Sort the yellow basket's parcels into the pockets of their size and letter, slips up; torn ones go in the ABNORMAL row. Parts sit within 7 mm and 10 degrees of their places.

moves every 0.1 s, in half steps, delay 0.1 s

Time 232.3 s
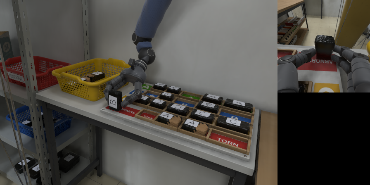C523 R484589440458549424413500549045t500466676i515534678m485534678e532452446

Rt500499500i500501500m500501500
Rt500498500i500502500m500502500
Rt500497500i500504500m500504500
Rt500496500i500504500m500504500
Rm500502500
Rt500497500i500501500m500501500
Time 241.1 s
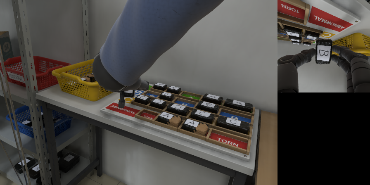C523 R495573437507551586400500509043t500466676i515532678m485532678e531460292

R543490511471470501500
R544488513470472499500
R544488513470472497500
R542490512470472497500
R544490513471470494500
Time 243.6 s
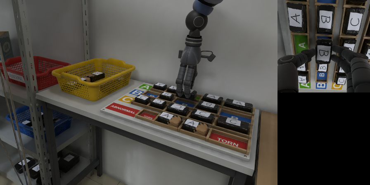C523 R553580453501600500451500413043t500466676i515532678m485532678e553461349

hold
hold
hold
R497510499499498498500
R497524499
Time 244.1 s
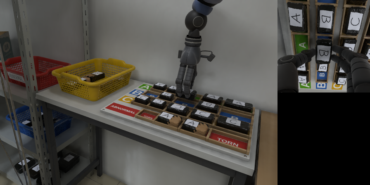C523 R552580453501600500451501413043t500466676i515532678m485532678e553462350

R497530499
R497526499
R497522499
R496518499t500506499i500496499m500494498
R497510499t500502500i500498500m500498500
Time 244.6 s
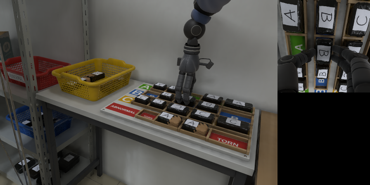C523 R553588453502600500452500413043t500466676i515532678m485532678e552465351

R497504499t500499500i500501500m500501500
Rt500498500i500502500m500502500
Rt500497500i500504500m500503500
Rm500503500
Rm500503500
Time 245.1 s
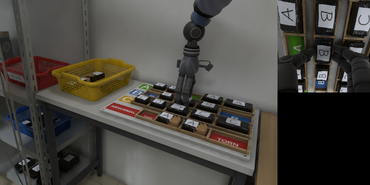C523 R552589453502600500452501412049t500463677i515535678m485535678e552466351

R498492501500498500500
R498476501
R494458502t500501500i500499500m500498500
R473444508502492499500
R450440520502482499500e509470510
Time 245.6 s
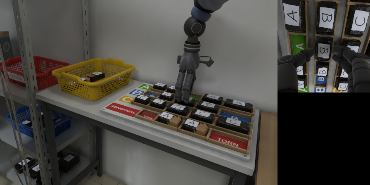C523 R552584453502600500453501412051t500463677i515536678m485536678e552464350

R422452533502470499500i500499500e512470526
R404464543504464499500e508486539
R395476546504460499500e506494546
R395474546504460501500e507486555
R395474546503460501500e506490559
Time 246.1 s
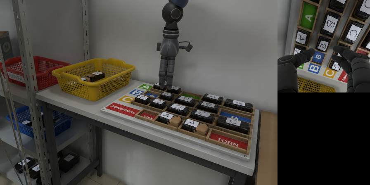C523 R530574463503600504480505402049t500463677i515535678m485535678e554459357

R394476544503460501500e507482563
R394478544505460503500e502486566
R399476544505462503500e498498561
R398482543505462503500e493514559
R396484543508462504500e492514555
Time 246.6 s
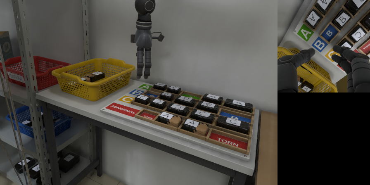C523 R504568475500600508516508402049t500463677i515535678m485535678e555456375

R398490543509462503500
R400494542510462505500
R400498542510462505500
R402500541511462507500
R401502544511462507500
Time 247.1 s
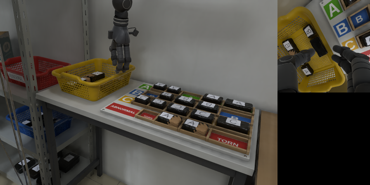C523 R477567486493599515548517414049t500463677i515535678m485535678e552461391

R402500543511462509500e483522545
R402500543511462509500
R406500540509462510500
R410500539507466510500
R419498536507470508500
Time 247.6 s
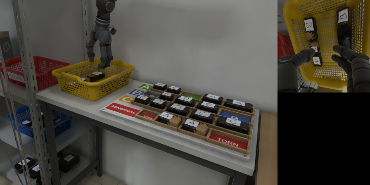C523 R452568497480596519573528437049t500463677i515535678m485535678e547468405

R439500526504476507500
R459500517504484505500
R478498509
hold
hold
